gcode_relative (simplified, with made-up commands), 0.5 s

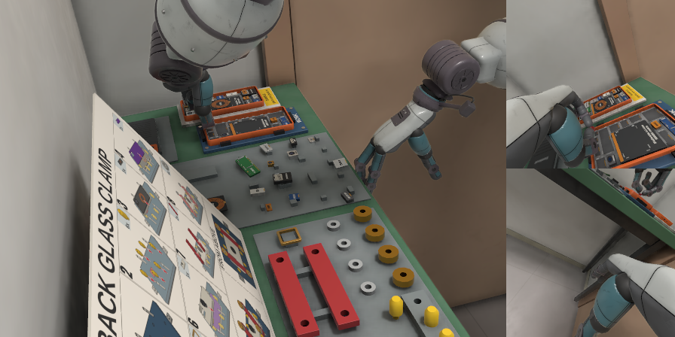R 352 -147 677, -9 -2 -100, 100 3 -9, 119, tips 21 -14 152, 30 130 154, 6 130 154. L 730 -118 880, -7 -17 -98, -29 95 -14, 0, tips 24 -46 133, 28 -70 136, 9 -54 84. Base. Camera 585 902 1407, 6 -84 -54, -99 1 -11

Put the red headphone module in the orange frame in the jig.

T2 G91 G1 X0.0 Y-0.2 Z-7.4
